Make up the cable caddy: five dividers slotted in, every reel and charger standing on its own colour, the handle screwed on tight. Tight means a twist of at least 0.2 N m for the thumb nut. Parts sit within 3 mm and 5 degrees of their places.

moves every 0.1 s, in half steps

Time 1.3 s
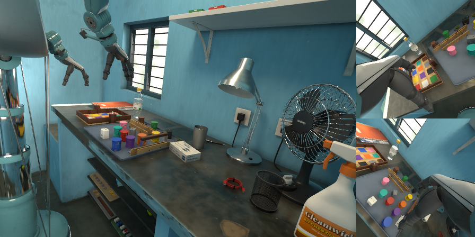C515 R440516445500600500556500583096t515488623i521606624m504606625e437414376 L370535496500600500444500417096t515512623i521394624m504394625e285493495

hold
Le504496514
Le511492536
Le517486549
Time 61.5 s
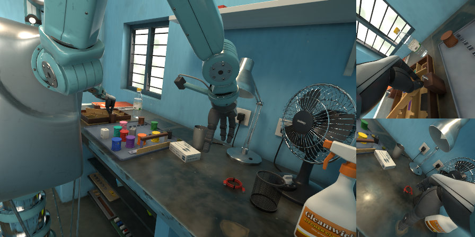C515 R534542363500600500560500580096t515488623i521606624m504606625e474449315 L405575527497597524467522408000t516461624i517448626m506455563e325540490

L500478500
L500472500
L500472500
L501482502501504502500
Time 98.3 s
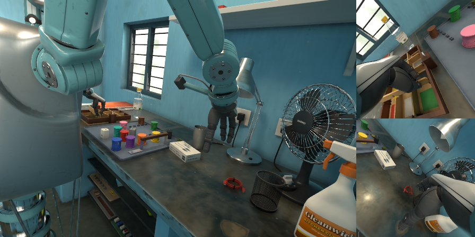C515 R534542363500600500560500580096t515488623i521606624m504606625e474449315 L390580521504600497446500416000t512461624i522449625m504445625e303526483

L497496503488500488500
L497500503488500488500
L496506502492500492500
L498510501
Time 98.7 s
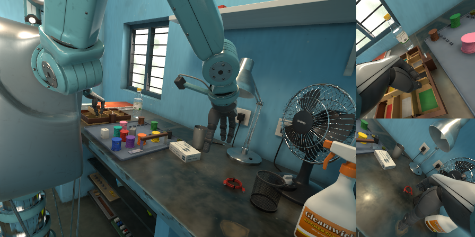C515 R534542363500600500560500580096t515488623i521606624m504606625e474449315 L390580521512599489445497416000t513461624i522449625m504445625e301524483

hold
hold
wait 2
L500500500499500498500
L500500500497500497500
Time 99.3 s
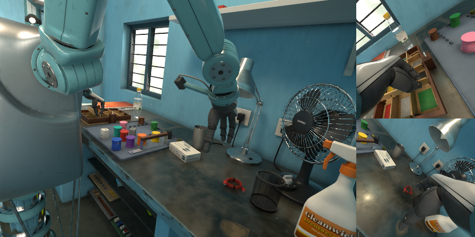C515 R534542363500600500560500580096t515488623i521606624m504606625e474449315 L390581521512599489445497416000t513461624i522449625m504445625e301524482

L500500500495500493500
L499500503495500493500
L499502503493500494500
L498504501494500496500
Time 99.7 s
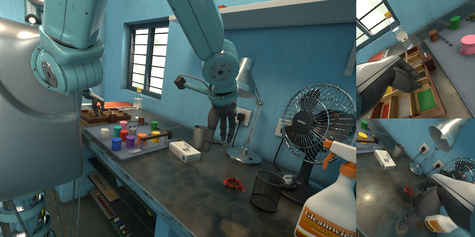C515 R534542363500600500560500580096t515488623i521606624m504606625e474449315 L390581521516598485445496416000t512461624i522449625m504445625e301523482

L498506501497500497500
L500506500
hold
hold
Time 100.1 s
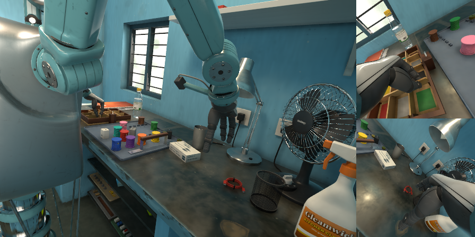C515 R534542363500600500560500580096t515488623i521606624m504606625e474449315 L390582521517597484445496416000t512461624i522449625m504445625e300523482

hold
L500502500503500501500
L502506499503500503500
L502510499504500505500
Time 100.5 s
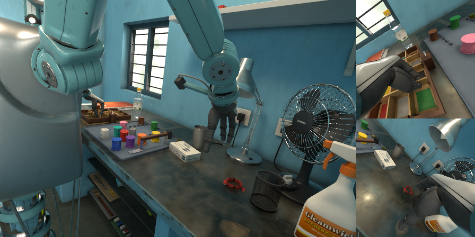C515 R534542363500600500560500580096t515488623i521606624m504606625e474449315 L390582521516598485445496416000t512461624i522449625m504445625e301524482

L502512499504500505500
L502510499504500505500
L502508499504500505500
L502506499503500503500
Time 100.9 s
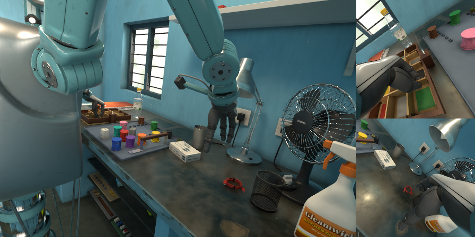C515 R534542363500600500560500580096t515488623i521606624m504606625e474449315 L390584521512599488446497416000t512461624i522449625m504445625e302525482

L502506499503500501500
L502504499503500501500
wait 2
Lt505480492
Lt502490497i499506498m500503499
Lt500501500i500499500m500499500
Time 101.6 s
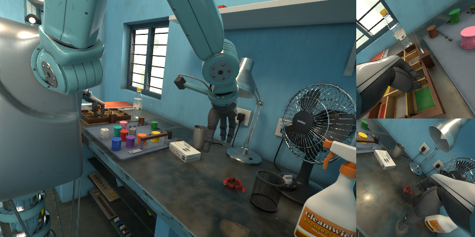C515 R534542363500600500560500580096t515488623i521606624m504606625e474449315 L390585521512599490446498416000t512461624i521448625m504445625e302526482

hold
Lt500501500i500498500m500498500
Lt500501500i500498500m500498500
Lt501503500i500497500m500497500
Lt502509499i500489500m500491500
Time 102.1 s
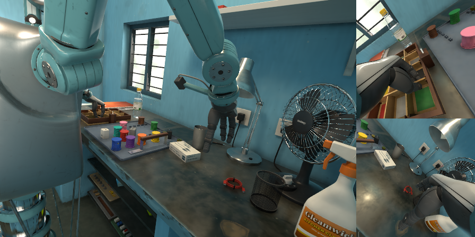C515 R534542363500600500560500580096t515488623i521606624m504606625e474449315 L390585521512599490446498416005t512464625i522446625m504442625e302526482

Lt502513500i500484500m500486500
Lt502516500i500481500m500483500
Lt501516500i500483500m500484500
Lm500491500
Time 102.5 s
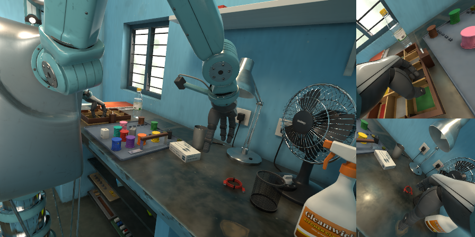C515 R534542363500600500560500580096t515488623i521606624m504606625e474449315 L390585521512599490446498416042t515481624i522425625m504423625e302526482

hold
hold
hold
hold
hold
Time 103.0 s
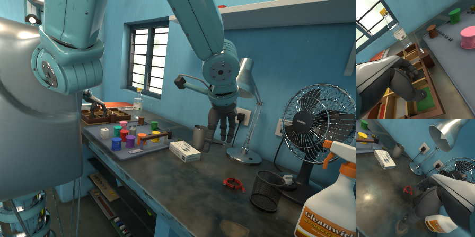C515 R534542363500600500560500580096t515488623i521606624m504606625e474449315 L390585521512599490446498416052t514487624i522420625m504419625e302526482

L502484499
L504456498500502500500
L517434488501510502500
L535424476502520504500
